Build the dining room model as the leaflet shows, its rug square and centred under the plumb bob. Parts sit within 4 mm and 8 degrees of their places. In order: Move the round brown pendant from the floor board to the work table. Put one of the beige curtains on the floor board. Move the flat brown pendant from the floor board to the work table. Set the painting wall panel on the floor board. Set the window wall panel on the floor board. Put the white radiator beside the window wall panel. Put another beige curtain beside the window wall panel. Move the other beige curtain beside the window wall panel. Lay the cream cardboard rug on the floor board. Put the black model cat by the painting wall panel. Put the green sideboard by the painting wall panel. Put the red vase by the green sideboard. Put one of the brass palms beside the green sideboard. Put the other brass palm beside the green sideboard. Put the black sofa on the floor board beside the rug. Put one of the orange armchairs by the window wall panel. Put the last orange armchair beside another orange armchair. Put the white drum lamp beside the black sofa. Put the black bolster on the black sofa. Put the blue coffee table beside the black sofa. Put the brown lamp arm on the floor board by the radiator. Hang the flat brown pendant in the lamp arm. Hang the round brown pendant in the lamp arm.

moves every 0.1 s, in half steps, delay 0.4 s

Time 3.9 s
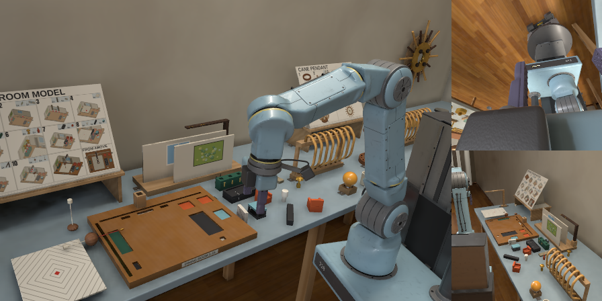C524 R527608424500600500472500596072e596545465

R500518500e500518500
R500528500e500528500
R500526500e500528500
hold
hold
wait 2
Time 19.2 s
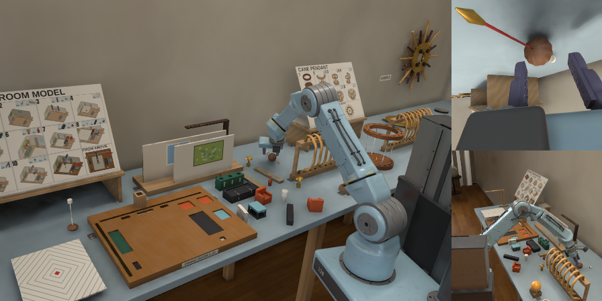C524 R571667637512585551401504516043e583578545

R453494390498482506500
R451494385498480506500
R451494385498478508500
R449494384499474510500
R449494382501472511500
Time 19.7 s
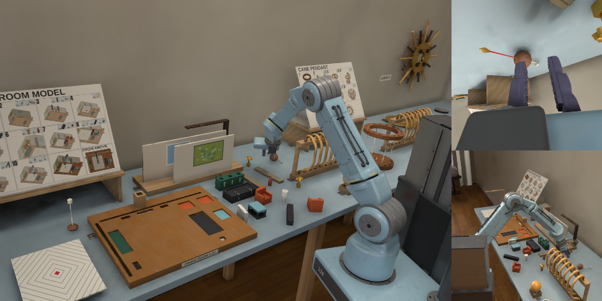C524 R559664614502586551400500505024e581569531

R448494380501472511500
R447494382501470511500
R449494384503470511500
R449494382505470514500
R449494384505470514500e501486430
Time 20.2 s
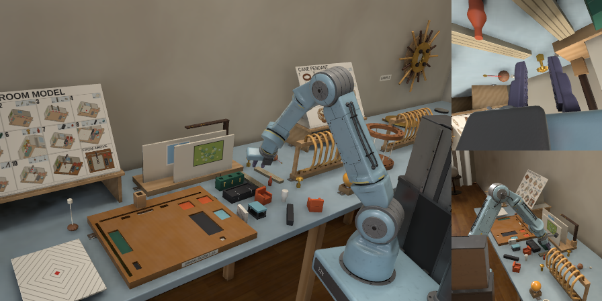C524 R545662582482585549403491480024e582558511

R444492385506468514500e503490435
R439492388509468513500
R428492391511466513500
R418492399510466515500
R404492410512468518500
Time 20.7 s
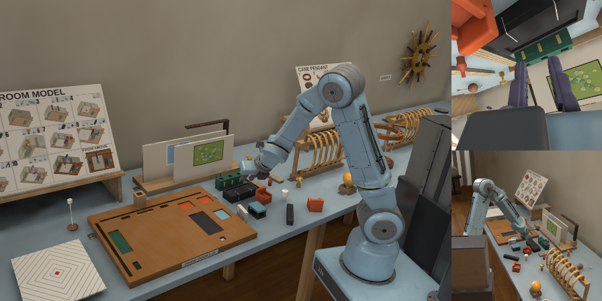C524 R533660554460580545413482455024e582554491

R395492421512468516500
R387490436514468516500e458526470
R384490447514470518500e452532479
R378492454516472519500e443538480
R374490461516472517500
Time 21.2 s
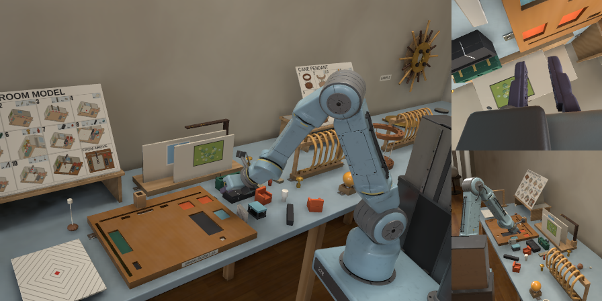C524 R506657526435566536436478426024e576557475

R372490467518474517500
R374490468518474519500
R375492466516476519500
R375490470516480517500
R374490468516480517500
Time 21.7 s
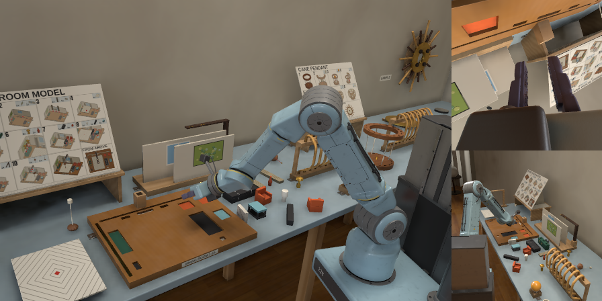C524 R472655514417549526461482410024e561568469

R376490468516482517500e444566499
R374492470516484517500
R376492468514486516500
R381490472513488514500
R388490476511490511500
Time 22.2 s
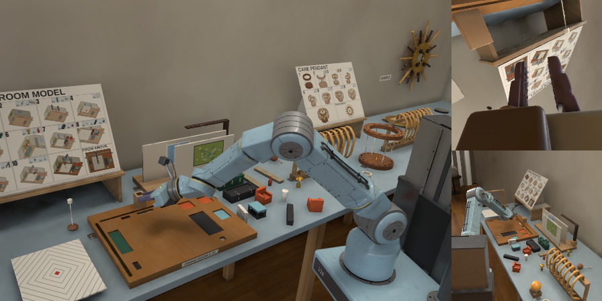C524 R442652506407534517479491403024e545584466

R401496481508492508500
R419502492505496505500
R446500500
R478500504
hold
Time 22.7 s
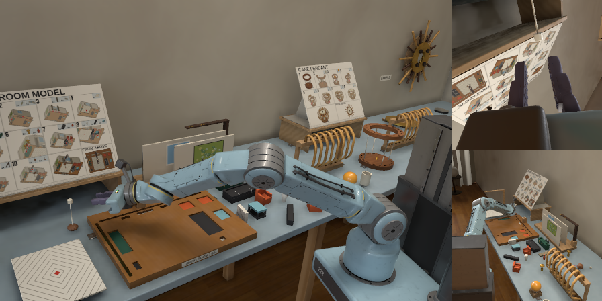C524 R411650497403522509491500400024e531607468

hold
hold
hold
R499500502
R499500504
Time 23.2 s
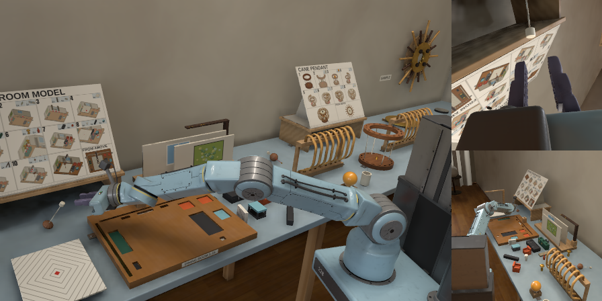C524 R404650497403521509491501400024e528614471

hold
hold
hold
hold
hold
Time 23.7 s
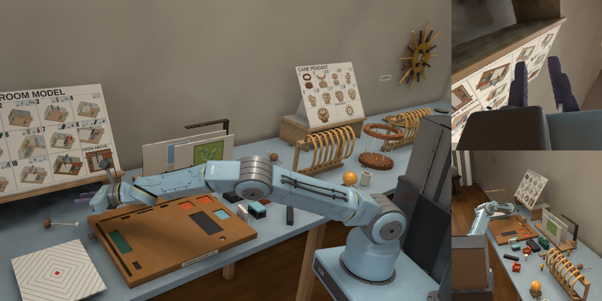C524 R404650497403521509491501400024e528614472

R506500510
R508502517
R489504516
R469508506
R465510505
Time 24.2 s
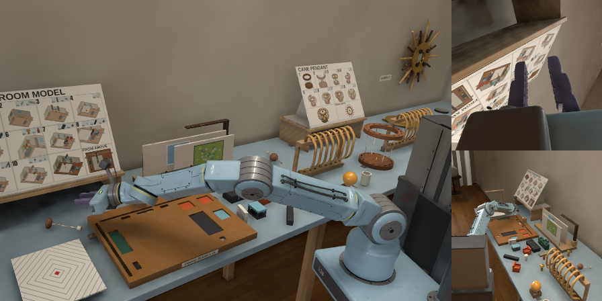C524 R405650499403521509491501400024e528613472

R475506501
R488502499
R497500495
R499500496
hold
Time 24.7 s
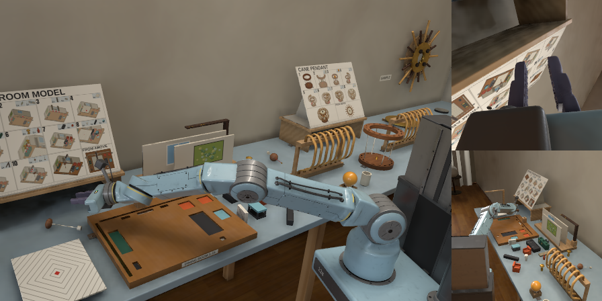C524 R399652500403521509491501400024e525621478

hold
R500500500500500500476
hold
hold
hold
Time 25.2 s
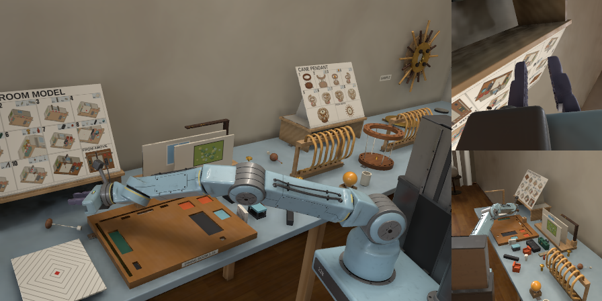C524 R398652500403521509491501400024e525622478

hold
hold
hold
hold
R501500498
